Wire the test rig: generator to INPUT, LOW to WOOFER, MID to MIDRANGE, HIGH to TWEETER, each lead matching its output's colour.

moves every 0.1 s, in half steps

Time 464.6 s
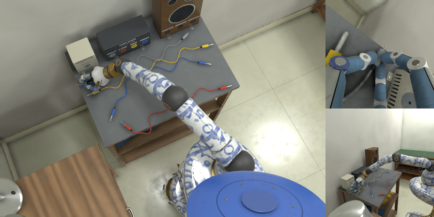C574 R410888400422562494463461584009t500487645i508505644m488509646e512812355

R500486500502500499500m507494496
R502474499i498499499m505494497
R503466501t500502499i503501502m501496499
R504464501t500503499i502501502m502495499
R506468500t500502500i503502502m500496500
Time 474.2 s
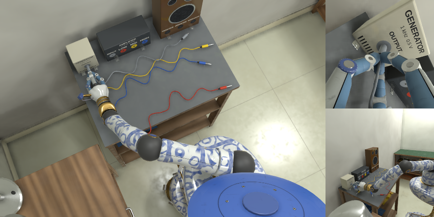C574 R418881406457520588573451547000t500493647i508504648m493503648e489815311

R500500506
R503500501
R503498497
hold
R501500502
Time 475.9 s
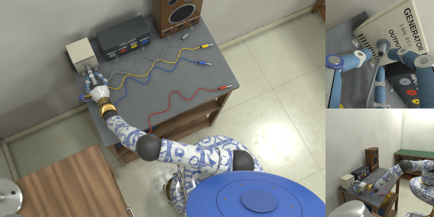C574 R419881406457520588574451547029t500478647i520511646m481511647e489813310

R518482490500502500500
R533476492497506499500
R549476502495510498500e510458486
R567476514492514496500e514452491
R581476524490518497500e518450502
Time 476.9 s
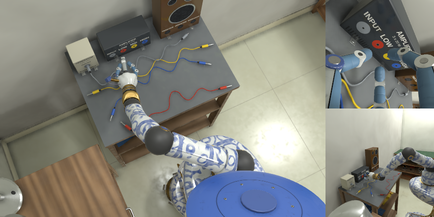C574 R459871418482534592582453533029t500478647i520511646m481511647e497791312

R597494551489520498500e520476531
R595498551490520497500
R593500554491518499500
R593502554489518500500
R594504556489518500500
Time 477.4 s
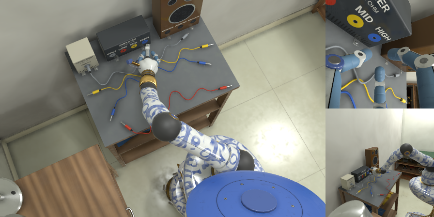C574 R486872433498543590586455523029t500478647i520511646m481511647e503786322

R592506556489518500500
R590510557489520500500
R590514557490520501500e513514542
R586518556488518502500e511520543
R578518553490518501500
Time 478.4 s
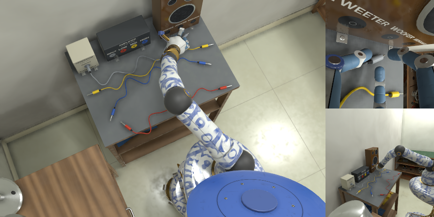C574 R522883457525559577592460501029t500478647i520511646m481511647e513793347

R504510505496506501500
R503502501
hold
hold
R509506507500502500500
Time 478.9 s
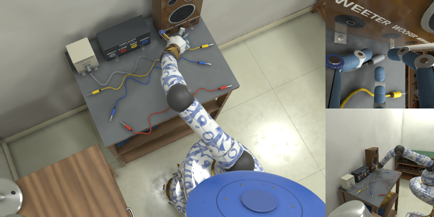C574 R522884458526560576592460500029t500478647i520511646m481511647e515793350

R516512515499504498500
R514518516497504499500
R510520511498504501500
R506512506
hold
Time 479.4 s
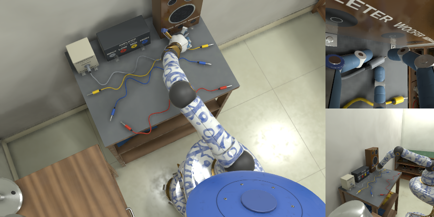C574 R525888461528561574592460497028t500478646i520511646m481511647e517797354

hold
R500502500
Rt500502500i498499500m503499500
R500504500t500504500i494496500m505497500
R502508499t500504500i492495500
R502508499t500504501i496498501m505497500
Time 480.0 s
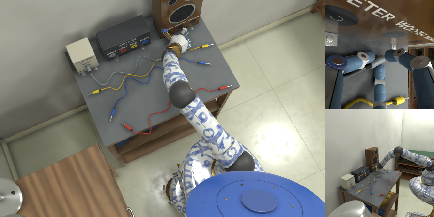C574 R525888461528560574592460497017t500484646i514508647m485509647e517797354

R500508500t500501501i496498500m502498500
Rt500500499i498499498m503497498
R503504501500498500500t500502498i494496496m507493495
R503498501500490500500i494497496m508493495
R506498498499482498500t500504499i495497498e465516472
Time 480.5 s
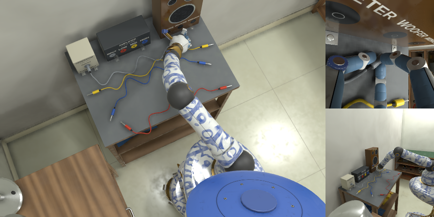C574 R525888461524560576592460502009t500485645i507504643m489508646e516798353

R509504497499480498500t500503499i499499500m504495498e418566442
R509498495497482499500t500501500i503501502m500496500e401608425
R498490494498480501500i502501501m501494498e422620435
R497488492500474500500t500502499i500501500m503493497
R499488492503468501500t500504498i498499499m504494497
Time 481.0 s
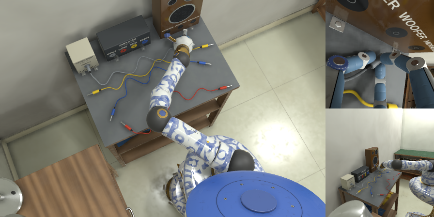C574 R526887459508561579589460522010t500484646i508505644m488508646e497821338

R503494490503466501500t500506498m504495497
R504498488502466499500t500505498i498499499
R504500488500466500500t500505498i498499499m505494497
R505504490500466500500t500505498m505493497
R506506494500466500500
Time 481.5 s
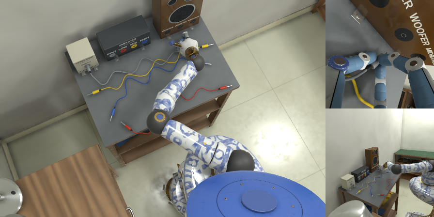C574 R526887456482561578577460549007t500485646i506503643m489508646e497832338

R505506496499468503500e520522531
R506506498499474503500
R504506499500478500500
Rt500504499i502501501m502494498
Rt500502499i504502502m500496499
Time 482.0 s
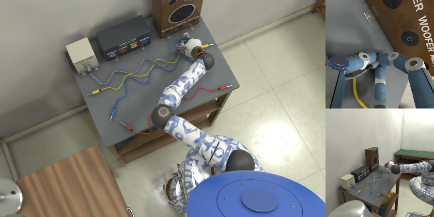C574 R526888456468560573567460563008t500485646i506503643m488508646e501836344

hold
Ri502501501
R502498499
R506492487t500501500m501499500
R512484474t500499500m500501500
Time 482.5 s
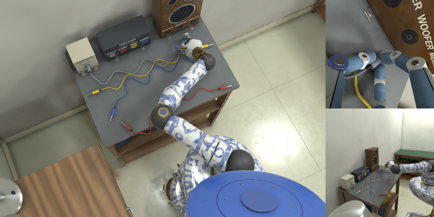C574 R527887454468560573567460563012t500485646i509505644m486508647e500835344

R516468462t500499500m499501500
R523450456t500498500i502501500e487472481
R523442456t500497500m498501500e487472481
R519442459t500496500i504502500m497502500
R516454467i505503501m497502500
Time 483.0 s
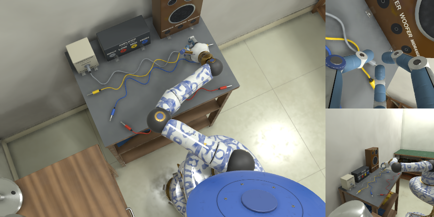C574 R533874442468560573567460562019t500480646i511506644m484510647e497828339

R511468477i506503501
R506482487i505503502m498501500
Ri504502501
Rm499500500
Ri502501501
hold
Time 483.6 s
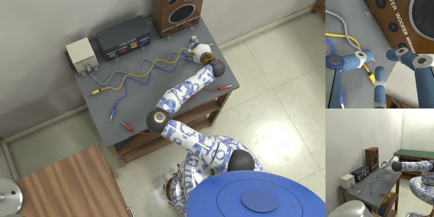C574 R534870440468560573567460563026t500479646i518510646m481511647e496825338

R498498501503508501500
R495498504505518502500
R491500505507528502500e478514455
R491500505509534501500
R489502506511536500500
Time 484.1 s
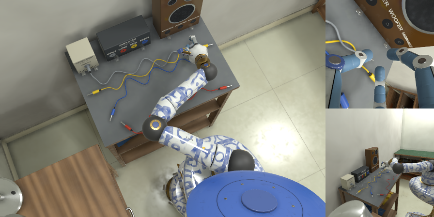C574 R533870441482557580578459547027t500479646i519511647m481511647e492827329

R488506508509538501500
R487512511508538499500
R487512511508536499500
R486514509506536500500
R488516508504538499500
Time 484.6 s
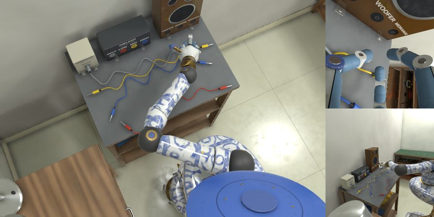C574 R530873444510551585589457515027t500479646i519510647m481511647e489824319

R490518508503538497500
R490520508502536499500
R489518510502536499500
R489512510500536500500
R493510509498536501500
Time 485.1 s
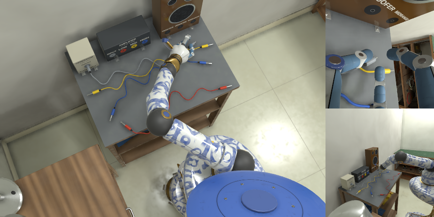C574 R528878446539549578588456483027t500479646i519510647m481511647e499800332

R496514508496536501500
R498518505497536503500
R501518504497536503500
R501514504495536504500
R501510504495536504500
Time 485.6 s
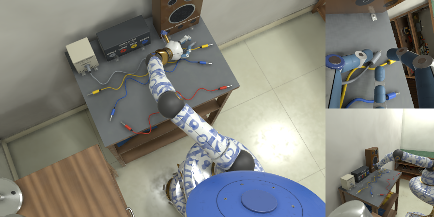C574 R528882448561553558579458455027t500479646i519510647m481511647e508803348

R501510502495530504500e528530543
R501506502497522503500e528522537
R503502501499514503500
hold
R500500500
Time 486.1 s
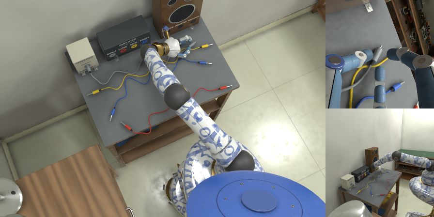C574 R528884448570556545571458443027t500479646i519510647m481511647e513808355

hold
hold
hold
Re506496504
Re515492512
Re523490517
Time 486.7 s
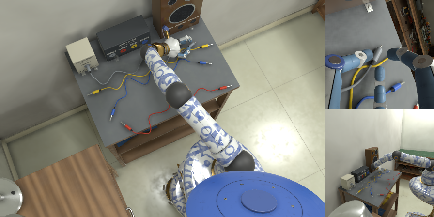C574 R528884448570556545571458443027t500479646i519510647m481511647e515807357

Re527492522
hold
Re512496509
R500500500
hold
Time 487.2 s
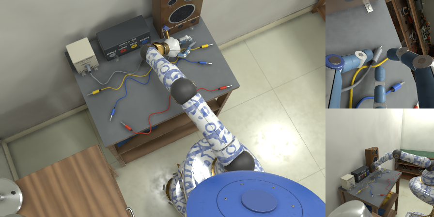C574 R528884448570556545571458443027t500479646i519510647m481511647e519806360

hold
hold
R511506502500498500500i498499499m502499499
R521512505t500504499i493496497m507496497
R519518506501498502500t500501500i498499499m502499499
R512520504501496502500t500504499i494497498m506497498
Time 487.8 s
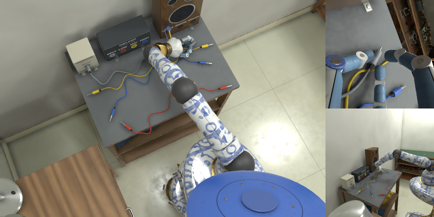C574 R531886449569556546572459444019t500481646i515508645m485509645e520806361

R506514500t500499501i502502501m498501501
Rm497501502
R500500500m495502502
Ri502501501m495502502
Rt500502500i500499501m499500501
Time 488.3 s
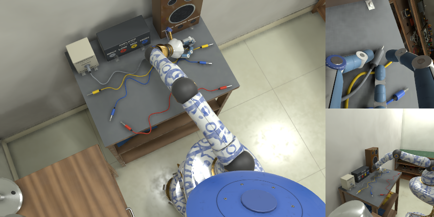C574 R532888449568556547572459445022t500481647i516510646m485510646e520806361

R500502500t500505500i497498501m503498501
R500506500i496498500
R501506502t500504500i495497500m504497500
R501506502t500503499i495497498m503496498
Rt500506498i492495496m507493496
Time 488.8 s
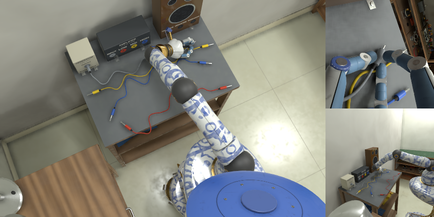C574 R532889449568556547572459445012t500486646i512507647m489510647e520807361

R502502499t500508497i491495495m509491495
R502494499m509492495
R502486499
R502474499t500505498i500500501m505493497
R499466496t500504498i501501501m504494497
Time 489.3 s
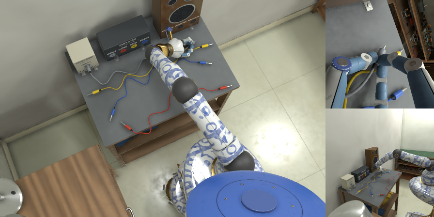C574 R532886449568556547573459445005t500487647i505503643m491509646e520804360

R497466492i502501501m503494498
R497468492t500503498m502495498
R498474494i502501501
R500484494
R499492496t500504499
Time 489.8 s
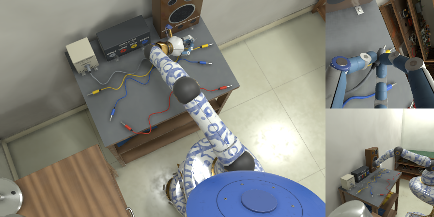C574 R532879447568556547573459445007t500486646i507504644m490509646e521798358

hold
R500500500
hold
hold
R492494494500492500500
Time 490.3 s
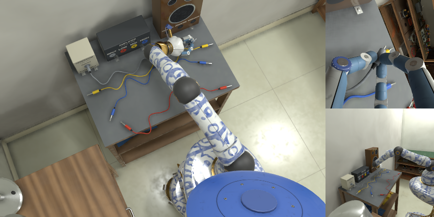C574 R531878447568556547572459445008t500487647i507504644m490509646e521798358

R482488485500482500500
R470484477500474500500
R458484472500468500500
R442484468500466500500t500503498m502496498e482458449
R429484462500466500500i501501501m502496499
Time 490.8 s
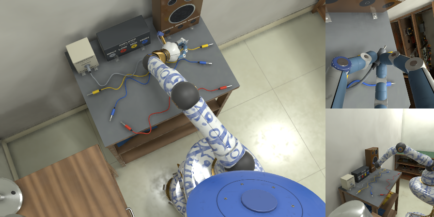C574 R521875441554556563584459465008t500487647i507504644m490509646e518787348

R419486459500466500500
R413490459500466500500t500504498i500500499m503496498
R409494458500466500500m504496498
R409496458500466500500
R409498460498466501500i500500501
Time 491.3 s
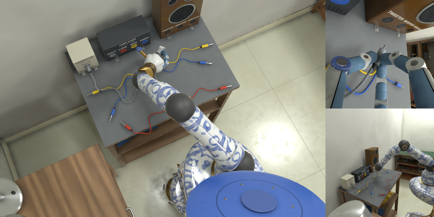C574 R496872430531556577591458494008t500487646i507504644m490510647e514781337

R408498463498466501500
R407502465500466500500
R406504468500464500500e480504473
R406506470500464500500
R408508473500466500500
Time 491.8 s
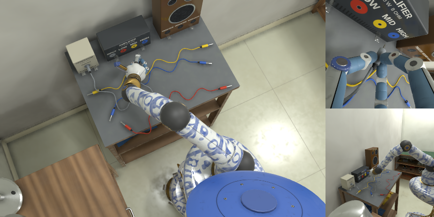C574 R470873420505556583588458524008t500487646i508504645m490510647e510781330

R414512480500466500500i499500499m504495497
R425514486500464500500i499499499
R439514494499464503500t500505498i499499499m505494497
R452516502499466503500t500506497i497498498m506494496
R470516511500472500500t500507497i496498498m507493496
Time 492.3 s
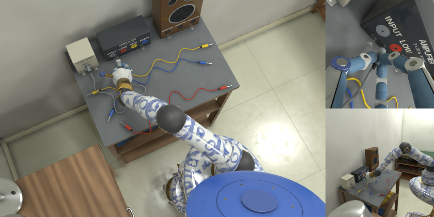C574 R450877417478556580576458550006t500487646i506503644m491510646e507785329

R481514513500478500500
R493508509500486500500t500506498i499499500m505493497
Rt500504498i501500500m503494497
Ri501501501m503494498
R501498502t500503499i502501501m501495499
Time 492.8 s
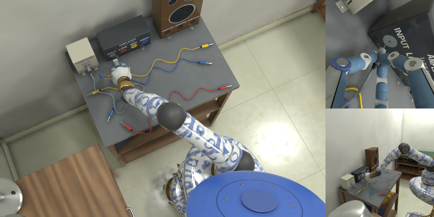C574 R447879418470556577570458558006t500487646i506503644m491510646e507786332

Ri501501500m502494498
R497496510t500505498i499500499m504493497
R493490515501500502500t500506497i498499499m505494496
R494492513t500507497i498499499m506494496
hold
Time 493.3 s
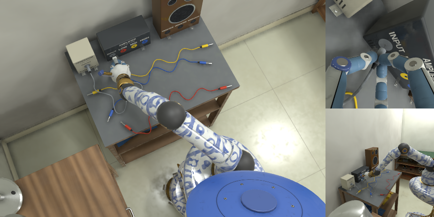C574 R446878421469556577570458558005t500487647i506503643m491509646e507787332

Rm505493497
Rt500507497i497498499m506492496
Rt500509496i495497497m508490494
R501502502500502500500
R501504504i496498498
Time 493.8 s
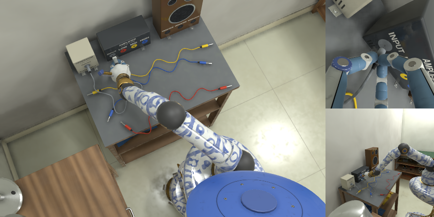C574 R446878421470556577570458558004t500488647i505503643m492509646e507787332

R501506504i497498498
R501504504
R498502507503504501500
R494500508503508501500
R491502510503508501500
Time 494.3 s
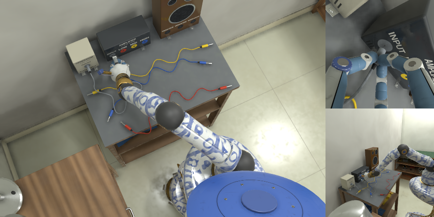C574 R445879422472555579572458555004t500488647i504502643m491509646e506789332

R493502511t500510495i496498498m510490493
R496500512503502501500t500511494i495497497m512489492
Rt500512494i493496496m513489491
hold
hold
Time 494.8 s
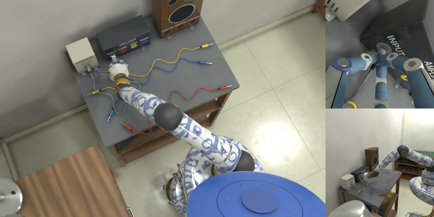C574 R444879423473554580574458553003t500488646i504502643m491509646e505791332

R502502506503500501500t500507497i497498498m507494496e494506494
R501502504508498504500t500501500i499500500m501499500
R502502499515496505500t500499500i501501500m499500500
R507502495521494505500t500498500i502501500m499500500
R509506488522492507500t500498499i503501500m498500499
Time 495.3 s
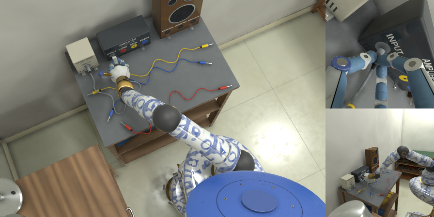C574 R445879423470544584574455550007t500486647i505503643m490510646e503792331

R509508482522490509500t500498499i503502500m498501499
R510510481522492509500t500497500i503502501m496502500
R510512481520492510500i505503502m497501501
R509512484520492508500i506504503m497499501
R507510489517494507500t500499500i506504503
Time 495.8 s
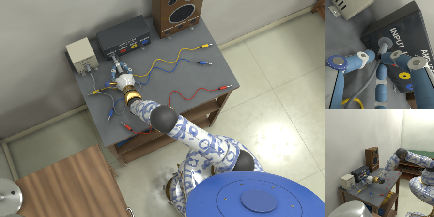C574 R447881418460524588574452547016t500482647i511506644m486511646e501797332

R502506493510496505500i505503502m498499500
hold
hold
hold
R503502503t500505500i497498500m504497500
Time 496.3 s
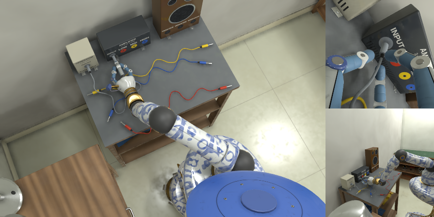C574 R448882418458520588574451546020t500482647i515509646m484510646e500799332

R506502504
Rt500505500i496498500
Rt500505500i496498500m504497500
Rt500505500i496498500m504498500
Rt500505500i496497500m504498500
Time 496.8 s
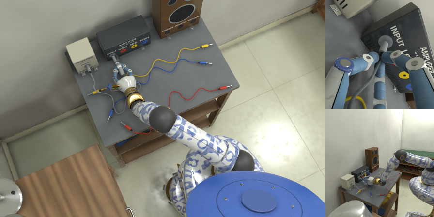C574 R448882418458520589574451546005t500490647i510506647m490506647e500799332

Rt500505500i496497500m505498500
R501498502t500505500i496497500m504497500
R499494503t500506500i495496500m505497500
R497490503t500501499i494496499m506496499
R494492508t500504498i496497498m503497498
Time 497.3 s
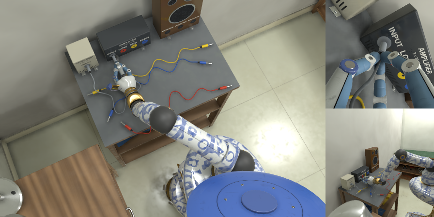C574 R448881418458520588574451546002t500491649i508504649m493504648e500798332

R492498513t500515492i484490489m516491490
R491500518t500520490i479488486m520489486
R492500524t500514493i485491491m515492491
R490498527t500510495i489493494m510494494
R489498529
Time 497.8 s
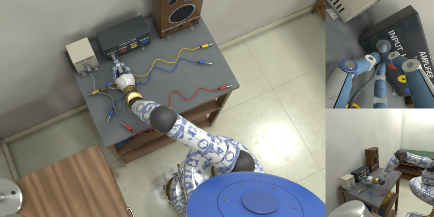C574 R447881420458520588574451546001t500493648i508505648m493505648e500799333

R490500527
R490500531t500510496
hold
R491498529t500511495i488492493m512492493
Rt500512495i487491493m513492493
Rt500513494i486491492m514491492
R492498526i485490491m515491491
R497498516t500514493i484489490m516490491
